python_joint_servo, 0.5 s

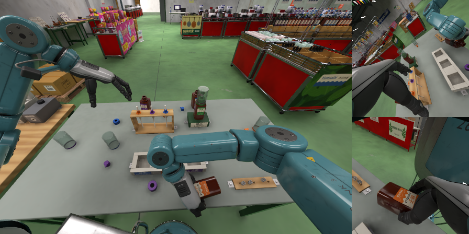R joints 80 -5 -98 100 98 -111 -87, 276 -30 876, 31 -29 -91, -88 -45 -15, 50, tips 15 12 124, 24 78 125, 6 77 125. L joints 57 59 -12 111 94 -99 -14, 440 309 1091, 0 0 -100, -57 82 0, 96, tips 15 12 123, 24 -105 124, 6 -106 125. Torso joints 283. Base. Head 12 45. Camera 157 17 1341, 70 15 -70, 21 -98 0
right.servo_j([1.401, -0.081, -1.704, 1.743, 1.703, -1.943, -1.512])
right.gripper.move(0.050)
right.move_thumb(0.015, 0.012, 0.124)
right.move_index(0.024, 0.078, 0.125)
right.move_middle(0.006, 0.077, 0.125)
left.servo_j([0.987, 1.026, -0.203, 1.939, 1.649, -1.726, -0.253])
left.gripper.move(0.096)
left.move_thumb(0.015, 0.012, 0.123)
left.move_index(0.024, -0.105, 0.124)
left.move_middle(0.006, -0.106, 0.125)
torso.move(0.283)
base.move(0.000, 0.000, 0.000)
head.move(0.210, 0.778)

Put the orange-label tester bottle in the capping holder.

right.servo_j([1.516, 0.013, -1.644, 1.936, 1.641, -1.747, -1.243])
right.gripper.move(0.035)
right.move_thumb(0.017, 0.043, 0.118)
right.move_index(0.023, 0.063, 0.123)
right.move_middle(0.006, 0.062, 0.121)
left.servo_j([0.983, 1.026, -0.203, 1.940, 1.647, -1.724, -0.254])
torso.move(0.284)
